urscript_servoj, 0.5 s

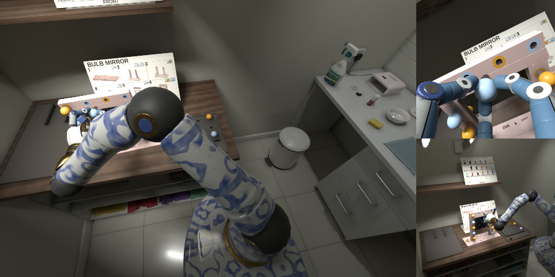R joints -42 46 37 99 -118 91 -82, 486 450 302, 100 -1 -8, -7 -57 -82, 23, tips 0 -18 146, 16 10 146, -18 10 146. Torso joints 582. Base. Head -10 55. Camera 11 139 755, 56 -10 -82, -17 -99 0
servoj([-0.7328, 0.7944, 0.6483, 1.7227, -2.0583, 1.5913, -1.4368])
rq_move(215)
set_thumb([0.000, -0.018, 0.146])
set_index([0.016, 0.010, 0.146])
set_middle([-0.018, 0.010, 0.146])
set_torso([0.582])
set_base([0.000, 0.000, 0.0000])
set_head([-0.1707, 0.9639])

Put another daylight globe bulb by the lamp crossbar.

servoj([-0.7706, 0.8737, 0.5717, 1.6421, -2.2090, 1.5391, -1.5044])
rq_move(241)
set_thumb([0.000, -0.008, 0.142])
set_index([0.005, 0.003, 0.140])
set_middle([-0.004, 0.003, 0.139])
set_head([-0.1693, 0.9641])
